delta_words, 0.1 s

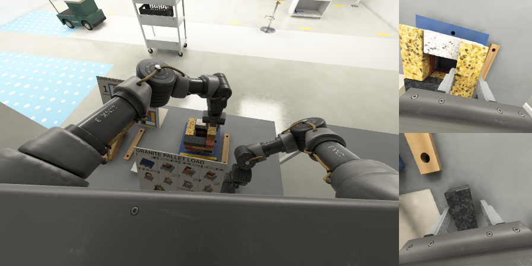R 178 784 150, 0 100 1, 99 0 -15, 68. L 71 623 409, 0 100 0, 99 0 -14, 45. Base. Camera 804, 0 86 52, 100 0 0

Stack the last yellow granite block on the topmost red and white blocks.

R near 1 tipleft 1 close 40 L near 1 open 13 B500500500
